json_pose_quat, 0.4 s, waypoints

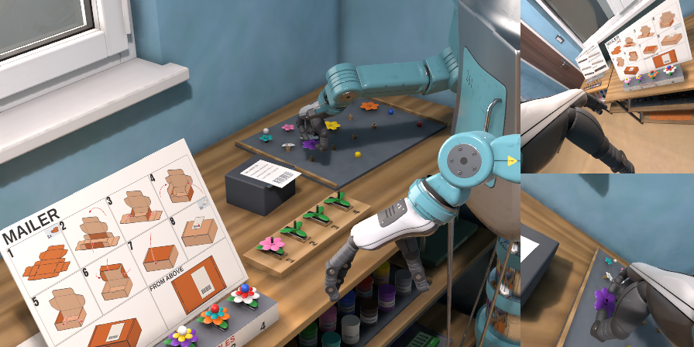R 342 -458 66, 0 0 -100, 37 -93 1, 21, tips 17 21 107, 17 71 108, 6 44 68. L 408 387 294, 0 1 -100, -99 12 0, 96, tips 15 12 123, 21 -106 124, 4 -106 125. Base. Camera 654 1257 971, -9 -87 -49, -99 13 -4
{"right": {"position": [0.342, -0.458, 0.066], "rotation": [0.003, 0.982, 0.186, 0.002], "gripper": 0.021, "thumb": [0.017, 0.021, 0.107], "index": [0.017, 0.071, 0.108], "middle": [0.006, 0.044, 0.068]}, "left": {"position": [0.408, 0.387, 0.294], "rotation": [0.002, -0.664, 0.748, 0.002], "gripper": 0.096, "thumb": [0.015, 0.012, 0.123], "index": [0.021, -0.106, 0.124], "middle": [0.004, -0.106, 0.125]}, "base": [0.000, 0.000, 0.000]}

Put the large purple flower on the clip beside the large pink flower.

{"right": {"position": [0.357, -0.367, 0.104], "rotation": [0.000, 0.969, 0.247, -0.001], "gripper": 0.006, "thumb": [0.017, 0.023, 0.106], "index": [0.018, 0.067, 0.107], "middle": [0.006, 0.044, 0.067]}}
